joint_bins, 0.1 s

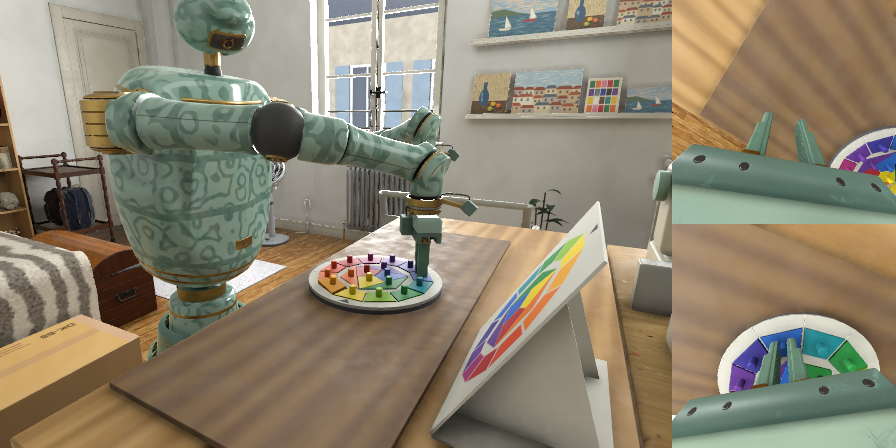R joints 101 -7 -110 49 129 -89 54, 584 34 838, 0 0 -100, 45 -89 0, 11. L joints 71 54 -53 104 125 -133 -64, 499 311 907, 0 0 -100, 40 -92 0, 32. Torso joints 254. Base. Camera 782 -724 1143, -44 86 -26, 89 46 -1

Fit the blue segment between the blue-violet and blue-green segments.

128 128 128 128 128 128 128 74 128 128 128 128 128 128 128 74 128 128 128 128
